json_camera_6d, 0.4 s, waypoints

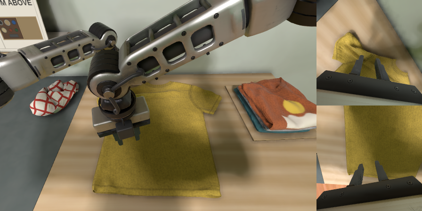R -78 84 406, -1 63 77, 95 -24 21, 34. L -152 -89 617, 2 50 86, 79 -53 29, 33. Base. Head 0 48. Camera 1266, 0 -67 -74
{"right": {"position": [-0.078, 0.084, 0.406], "rotation": [-0.321, -0.736, 0.596, 0.947, -0.241, 0.212], "gripper": 0.034}, "left": {"position": [-0.152, -0.089, 0.617], "rotation": [-0.606, -0.680, 0.412, 0.795, -0.532, 0.291], "gripper": 0.033}, "base": [0.000, 0.000, 0.000], "head": [-0.001, 0.837]}

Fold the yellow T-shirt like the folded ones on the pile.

{"right": {"position": [-0.153, 0.153, 0.382], "rotation": [-0.082, -0.745, 0.661, 0.997, -0.062, 0.054], "gripper": 0.034}, "left": {"position": [-0.147, -0.092, 0.627], "rotation": [-0.167, -0.870, 0.464, 0.986, -0.135, 0.103], "gripper": 0.034}, "base": [0.000, 0.000, 0.000], "head": [-0.002, 0.835]}
